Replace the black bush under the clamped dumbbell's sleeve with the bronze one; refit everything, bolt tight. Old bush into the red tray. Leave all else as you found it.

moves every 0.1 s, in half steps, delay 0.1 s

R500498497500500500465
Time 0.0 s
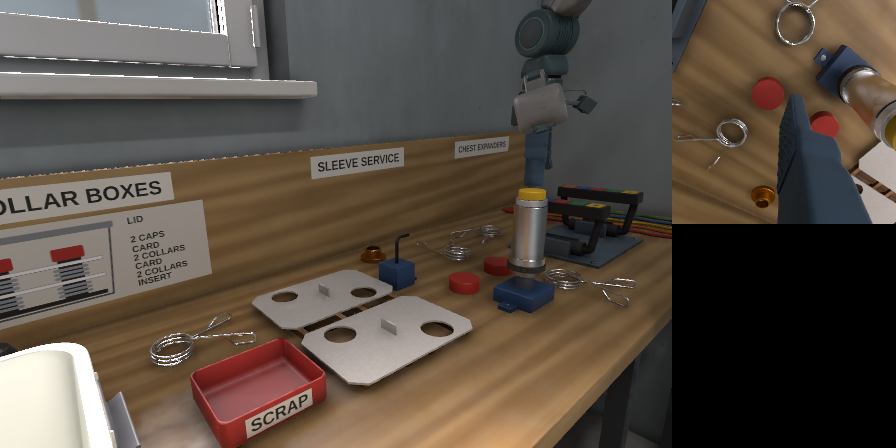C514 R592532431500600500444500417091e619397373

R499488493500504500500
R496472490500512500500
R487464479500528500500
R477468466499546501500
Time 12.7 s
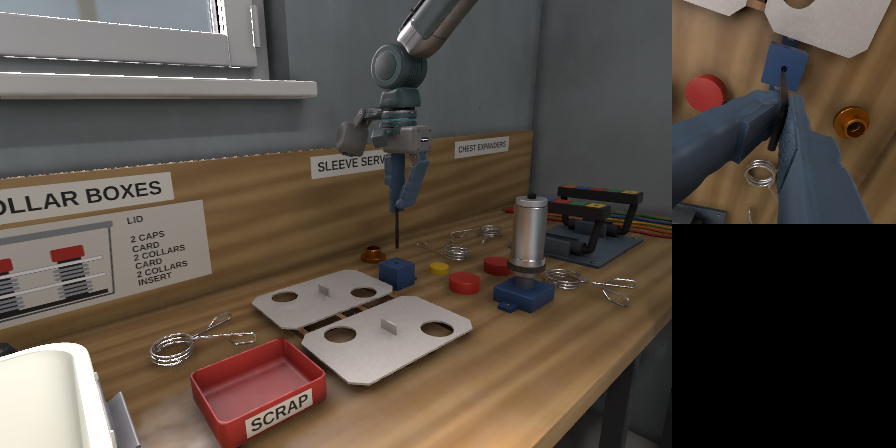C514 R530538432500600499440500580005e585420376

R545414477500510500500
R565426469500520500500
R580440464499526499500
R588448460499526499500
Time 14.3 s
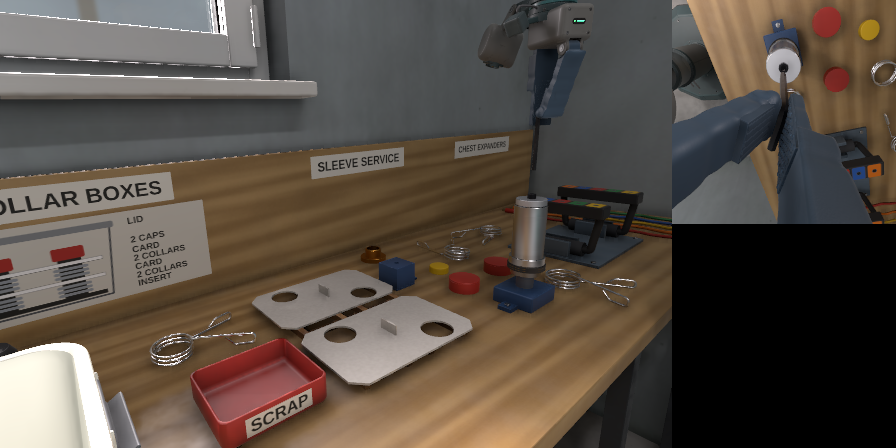C514 R582504408500600500488500599005e624382346

R503520497
R504542496503498500500
R503546497
R501530499
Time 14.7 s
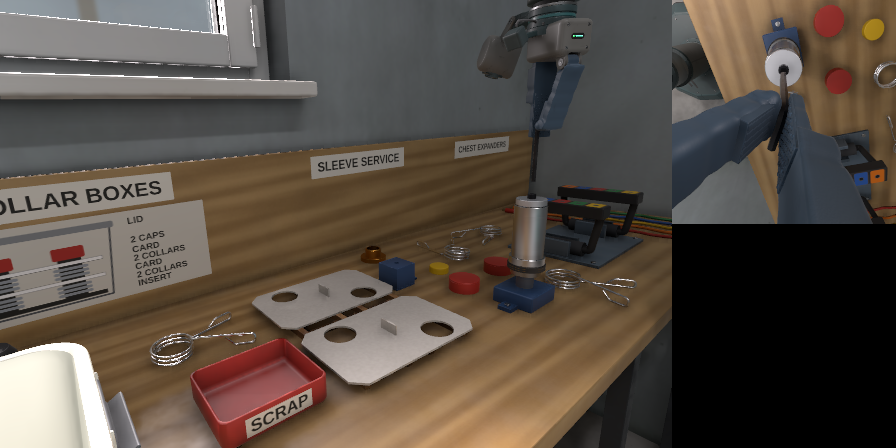C514 R582511408500600501487499599005e622383349

R501518499
R501512496
hold
hold
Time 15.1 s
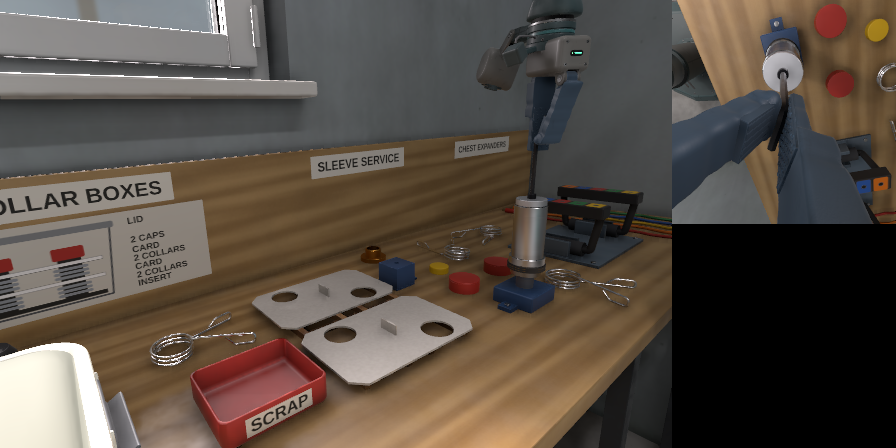C514 R582514408500600501487499599005e621384351

hold
R501500499
R501502499500496500500
R500502500500470500500
R499498501500444500500
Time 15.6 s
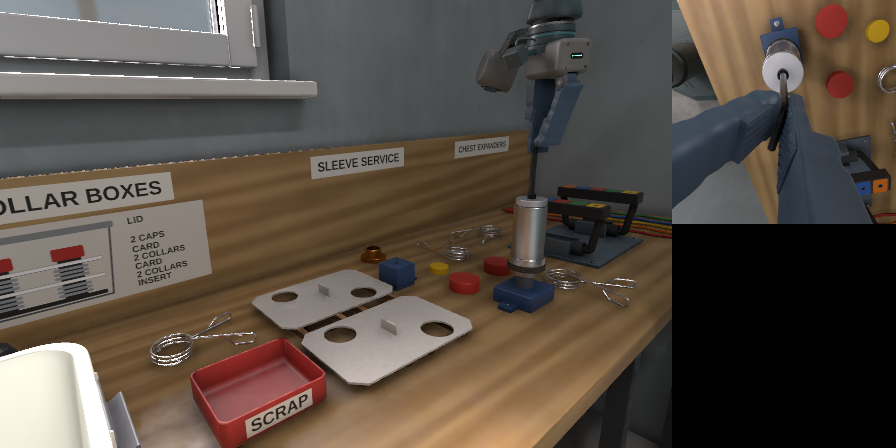C514 R582515408500600501479499598005e621384351

R499498501500430500500
R497498500501428501500
R497498500501428501500
R497498500500432500500
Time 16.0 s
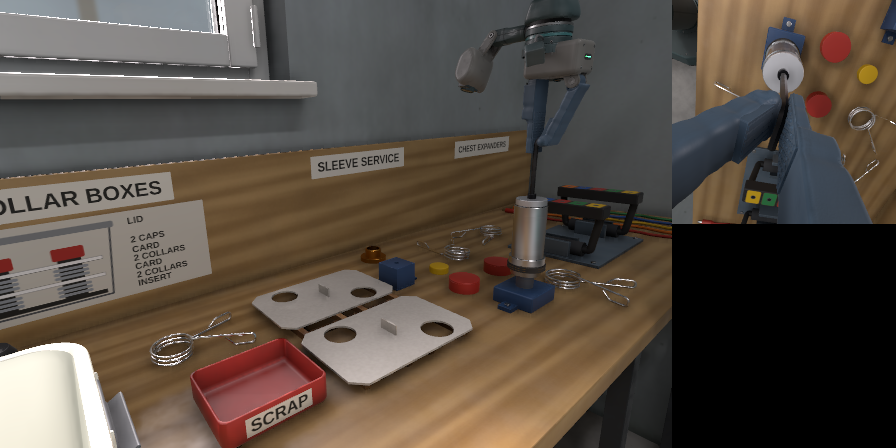C514 R581515409499600501434498575005e621385352

R497498500500456500500
hold
hold
hold
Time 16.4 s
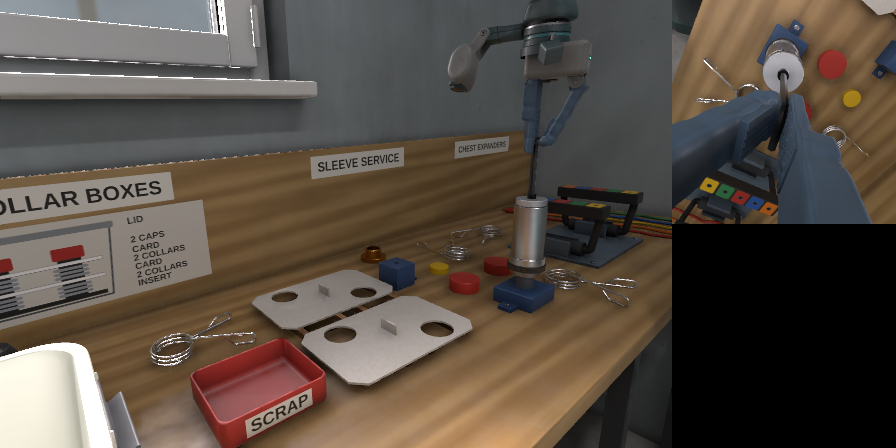C514 R581515409499600501421498561005e620385352

R501498499500500500520
hold
hold
hold
R494494500500500500540
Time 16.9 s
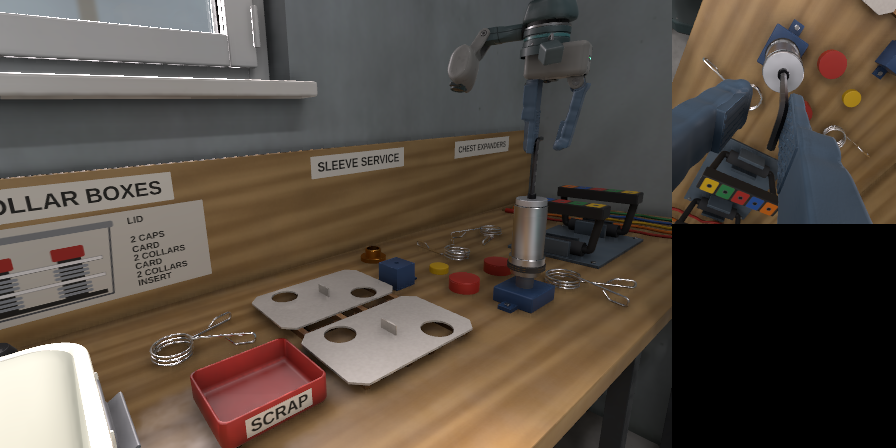C514 R581515409499600501421499561027e620385352

R480490506499500499540
R469488494499498499532
R467492465499496499500
R481496442500494500500
